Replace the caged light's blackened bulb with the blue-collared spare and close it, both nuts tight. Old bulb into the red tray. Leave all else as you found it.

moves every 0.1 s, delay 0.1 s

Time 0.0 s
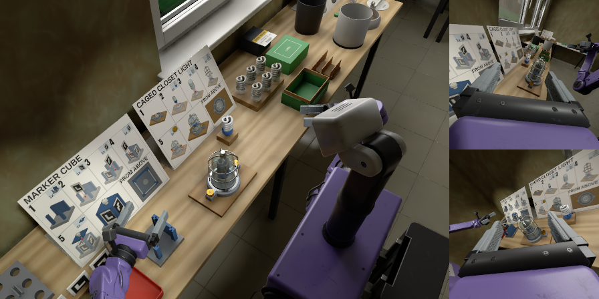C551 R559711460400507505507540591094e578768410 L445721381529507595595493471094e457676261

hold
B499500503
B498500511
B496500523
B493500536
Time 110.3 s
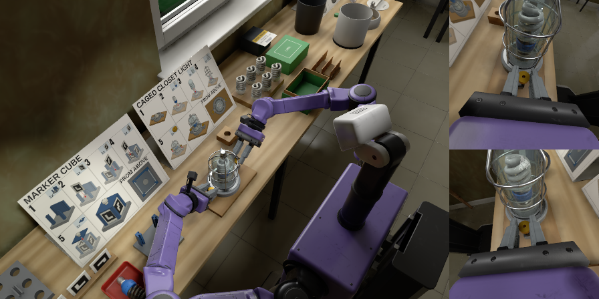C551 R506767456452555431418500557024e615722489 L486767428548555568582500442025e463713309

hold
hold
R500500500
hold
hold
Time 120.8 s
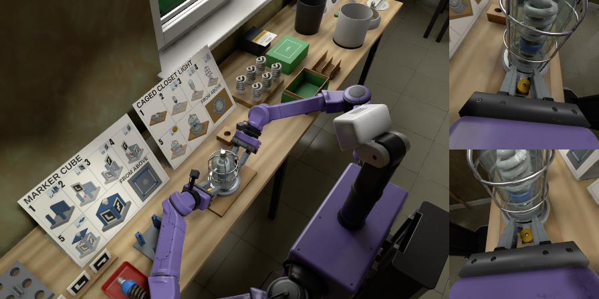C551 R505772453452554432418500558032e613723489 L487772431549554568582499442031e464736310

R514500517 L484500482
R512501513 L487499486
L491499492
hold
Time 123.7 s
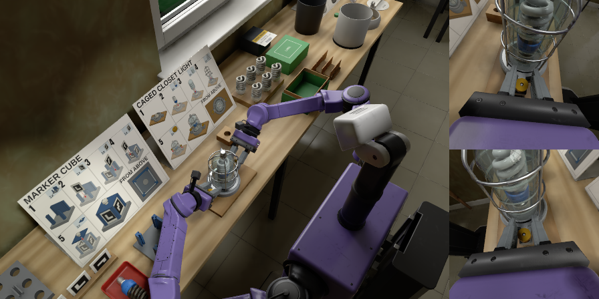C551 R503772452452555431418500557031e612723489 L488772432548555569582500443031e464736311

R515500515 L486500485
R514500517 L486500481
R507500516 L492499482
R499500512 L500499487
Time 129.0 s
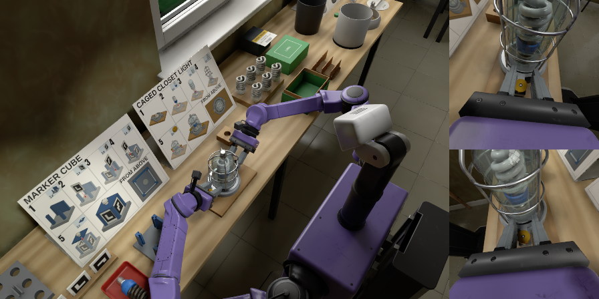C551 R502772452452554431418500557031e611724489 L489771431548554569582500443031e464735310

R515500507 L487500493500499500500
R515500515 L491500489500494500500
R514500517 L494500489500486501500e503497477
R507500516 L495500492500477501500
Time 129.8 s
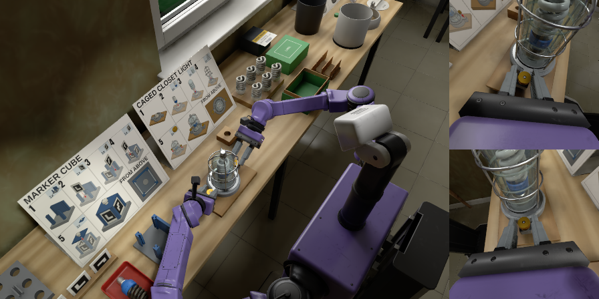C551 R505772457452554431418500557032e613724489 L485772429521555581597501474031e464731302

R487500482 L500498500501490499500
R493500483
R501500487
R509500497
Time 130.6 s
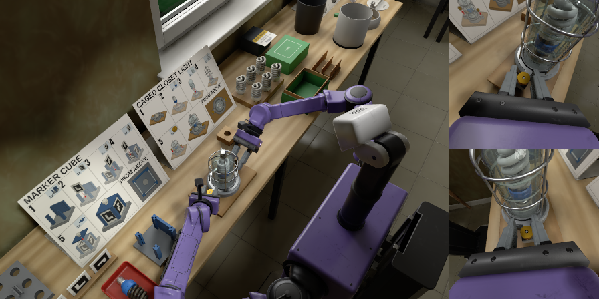C551 R506772455452554431418500558032e615724489 L485771429515554583599500483031e465731301

R499500513
R492500504
R488500494500499499500
R493500489500493500500
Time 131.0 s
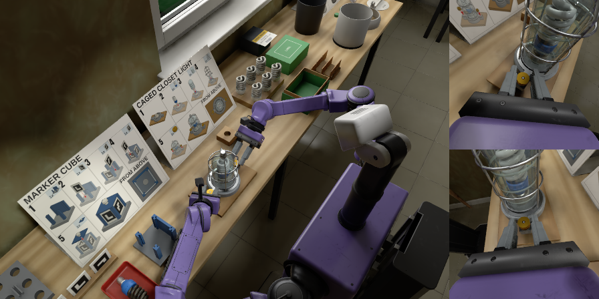C551 R506772458452554431418500557032e614724489 L485771429515554583598500483031e464731301

R499499491500485500500
R503499494500475500500
R505500497500467500500
R505500498500462500500
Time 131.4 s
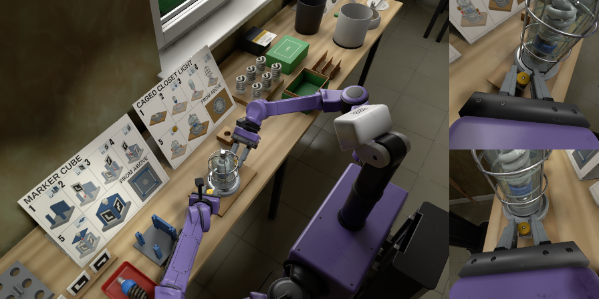C551 R506772455464555424410500543031e605724489 L485771429515554583598500483031e464731301

R504499498500460500500
R503499499500460500500
R503499499500460500500
R503499500500464500500
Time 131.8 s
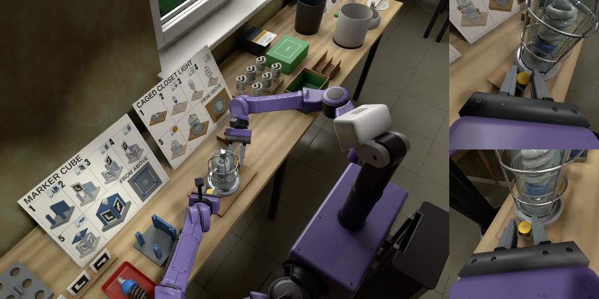C551 R507772455499555416400500501031e585722485 L485771429515554583599500483031e464731301

R502499499500470500469 L500500500500500500469
R501499500500481500500
hold
R500499499500496500500
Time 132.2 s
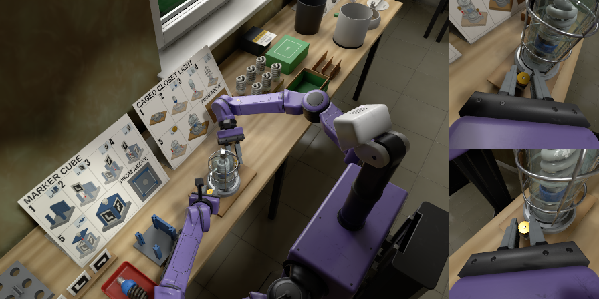C551 R508772455524554420404500471023e573721479 L485771429515555583599500483031e464731301

hold
hold
R500499499500501500500 L500500500500502500500
R499499499500508500500 L501500499500508500500
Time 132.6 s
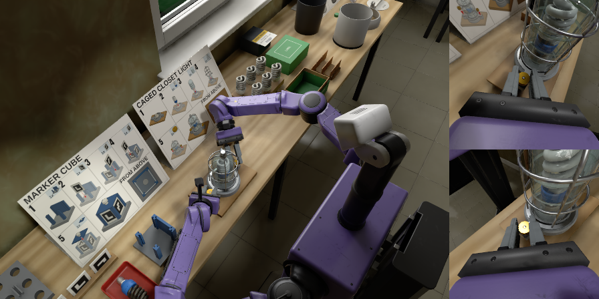C551 R508772455526554420405500469023e572721479 L485771429515555583598500483024e464731301

R498499499500517500500 L501500499500517500500
R497499499500527500500 L502501499500526501500
R497500499500533500500 L503501499500533500500
R496500499500538500500 L503501499500538500500
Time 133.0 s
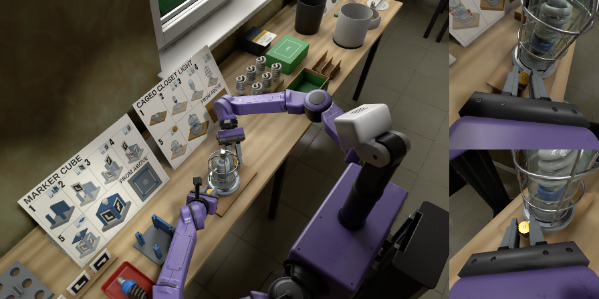C551 R507772455511555417401500487023e583722484 L485771429528555578594500466025e464731303

R496499500500542500500 L503500498501542500500
R496499500499545500500e571501514 L503500498501544500500
R496499501499546500500e570499508 L503500497501545500500
R496499501499543500500e563499503 L503500497501544499500
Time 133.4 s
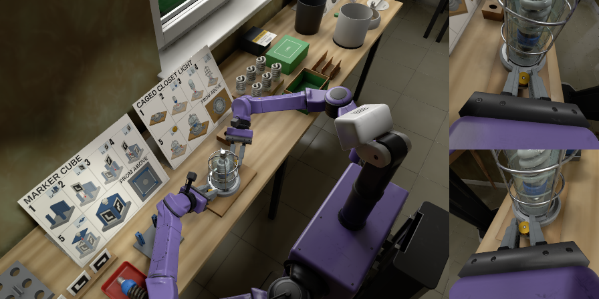C551 R506772455475555420405500530023e604723489 L486772428560555558570500429023e463734315

R497499501499538500500 L502500497501545499500
R498499502499529500500 L502499497501543499500
R499499502499518500500 L501499497501538499500
L501499498501528500500
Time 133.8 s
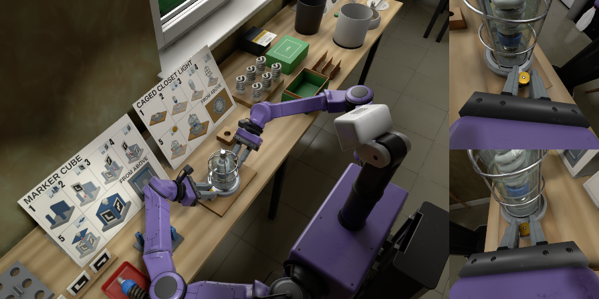C551 R505772455447554435422500563025e617724489 L487772427580555526531500405025e464732334

hold
hold
R501499501 L502499500500503500500
L502499500500502500500
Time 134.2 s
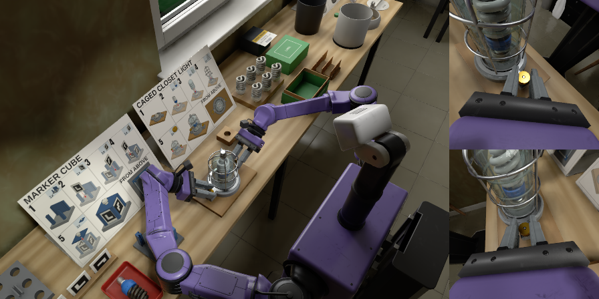C551 R505772455444554437425500566025e617724488 L487772426583555511514500401025e466730341

L501499500
hold
hold
R500499501500510500500 L501499499500510500500
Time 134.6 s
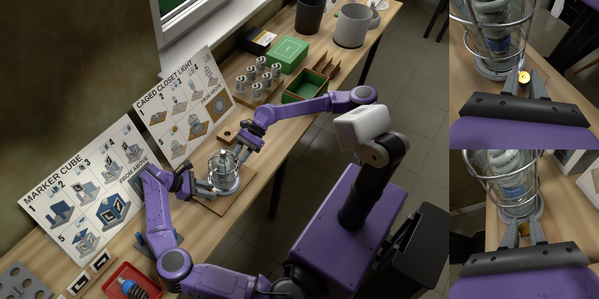C551 R505772455444554437425500567025e618724488 L487772426583555510513500401025e466730341

R500500502501519500500 L501500498500518500500
R500500503501526500500 L502500498500526500500
R500500503500527500500 L502499498500527500500
R500499502499520500500 L502499499500520500500
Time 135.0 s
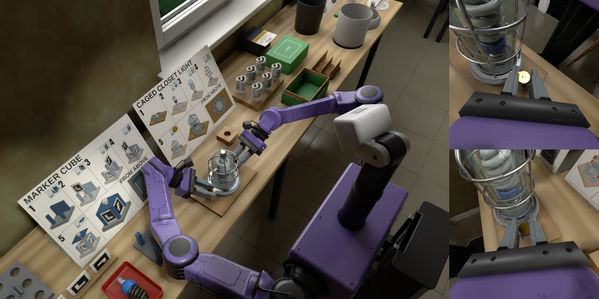C551 R505772456432555452442499582024e624722487 L487772426583555491490500401024e471727354

hold
L501499500
hold
R500499499500500500500 L501499500
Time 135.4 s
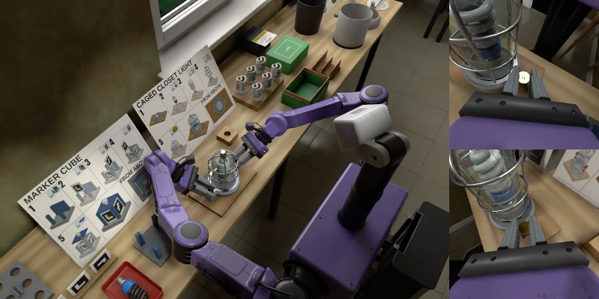C551 R504772456427554458450500587023e626722487 L487772426582555484481500402023e474726359

hold
hold
hold
R500499499500499500511 L501499500500500499511
hold
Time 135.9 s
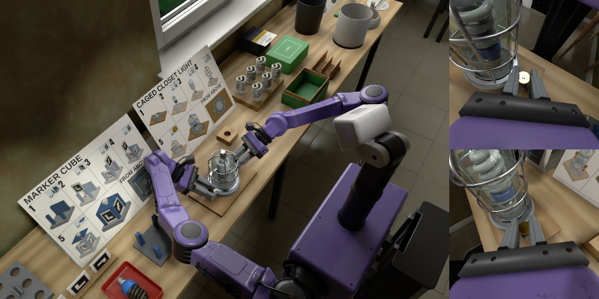C551 R504772456427554459451500587023e626721487 L487772426582555484480500402023e475726359

hold
R500501500500500500500
R501499501 L498499500
R503497502 L496496500
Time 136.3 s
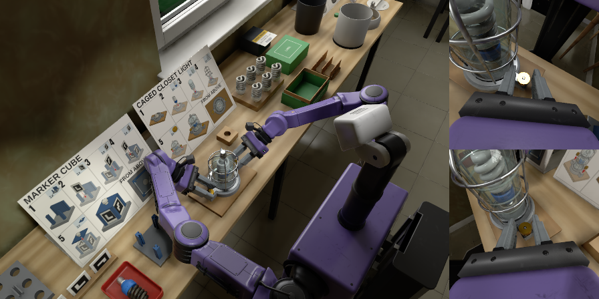C551 R504771456427554458450500587034e626721487 L487771426582554484481500402034e475726359

R506492504 L493491500
R510487506 L489487500500499501500
R514480509500498500506 L487483497500494501504e492495489
R518473513500495499500 L488479493500487501500e480498467
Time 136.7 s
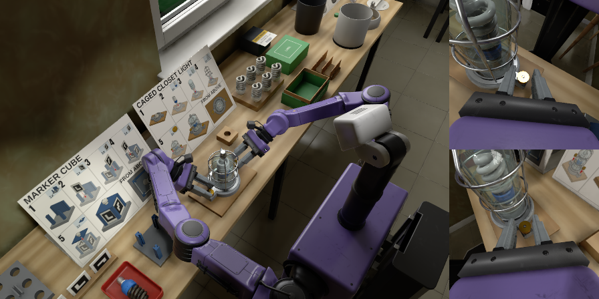C551 R507768458427554458450500587040e629721486 L484768426582555485482500402036e475724359

R522466518501490499513 L490476488500479500508
R525458523501484499500 L493474484500471501500
R528452526501480499512 L494474482500466501506
R530449527501478499500 L495473482500463501500
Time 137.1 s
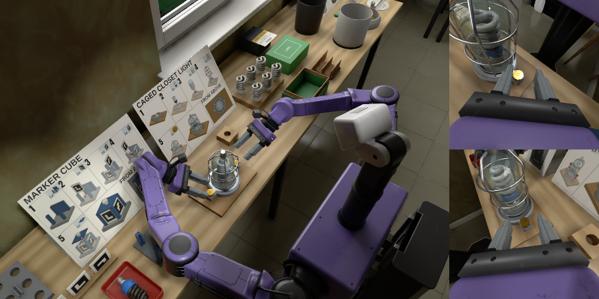C551 R513759464433556451441500581065e634720485 L482762422583556502503500400050e465725340

R528454524501480498505 L495473481500462500506
R522463519501484499500 L495474480500462500500
R514475513500489499500 L494474479500462500506
L494475479500462500500
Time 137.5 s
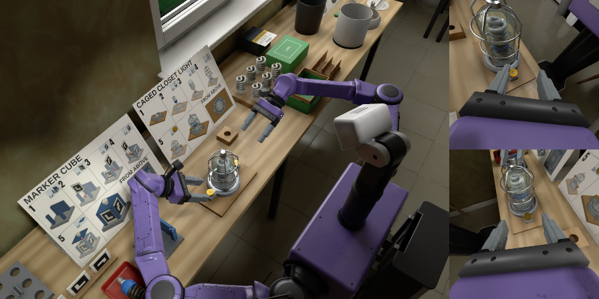C551 R522745471444557440426500568070e634717485 L480754417575557535542500409062e462727314

R503494503 L493475479500463500505
L493475478500464500500
L493478480500468500503
L494482484500474500500
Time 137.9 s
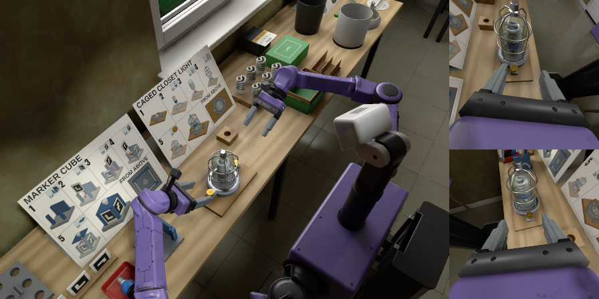C551 R523743472447557437424500565070e633717485 L478746410555557561575500433070e467725293

L496488489500482500500
R500500500
hold
hold
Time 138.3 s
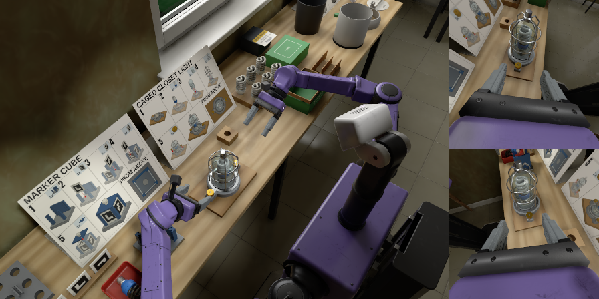C551 R523743472447557437424500565070e633717485 L476742406541557571586500449070e470724286

hold
hold
hold
hold
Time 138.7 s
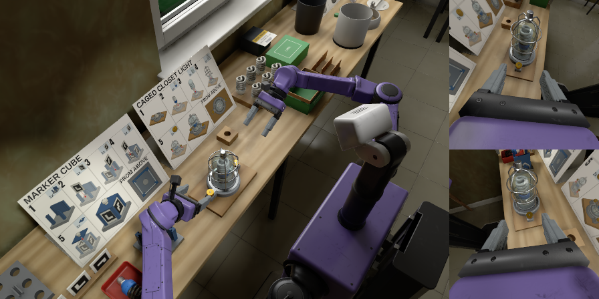C551 R523743472447557437424500565070e633717485 L476742406541557571586500450070e470724286

hold
hold
hold
hold
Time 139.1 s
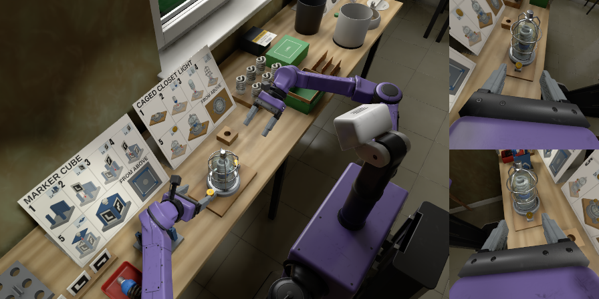C551 R523743472447557437424500565070e633717485 L476742406541557571586500450070e470724286

done
